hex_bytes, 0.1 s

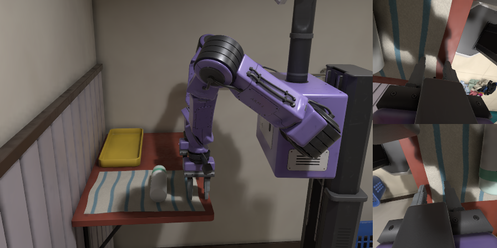R 26 545 1100, -1 100 -3, -100 -1 -5, 40. L 42 558 965, 0 100 0, 100 0 6, 40. Base. Camera 1356, 0 31 95, 100 -1 0

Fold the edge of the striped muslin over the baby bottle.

7F87F98127FF7F77FE9228017FF80480080080091F800800800
